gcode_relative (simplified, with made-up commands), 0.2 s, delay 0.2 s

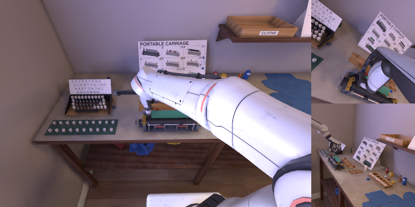R 517 176 97, 0 -2 -100, 100 -7 0, 0, tips 24 51 154, 26 81 156, 9 63 89, -14 60 80, -31 59 72. Base. Camera 22 155 628, 71 -2 -71, -2 -100 0

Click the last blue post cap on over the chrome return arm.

G4 P0
